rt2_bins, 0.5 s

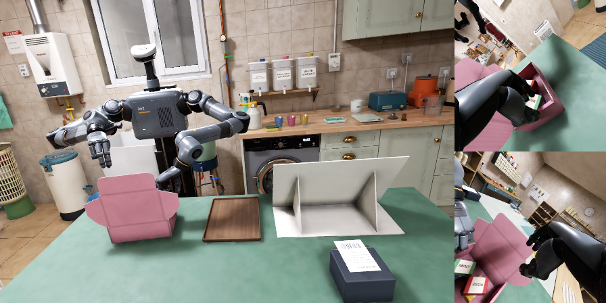R 577 -99 293, 36 13 -92, 86 33 38, 42, tips 17 19 123, 26 77 125, 6 76 124, -13 40 66. L 557 96 117, 10 -7 -99, -3 100 -7, 30, tips 17 -23 123, 26 -70 125, 6 -70 125, -13 -40 66. Base. Camera 1459 337 614, -94 1 -35, 5 99 -10

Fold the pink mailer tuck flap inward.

0 184 170 140 134 112 62 155 127 130 128 128 124 128 128 125 129 128 128 128 128 128 128 128 128 128 175 128 128 128 128 128 128 128 128 128 128 128 128 128 128 128
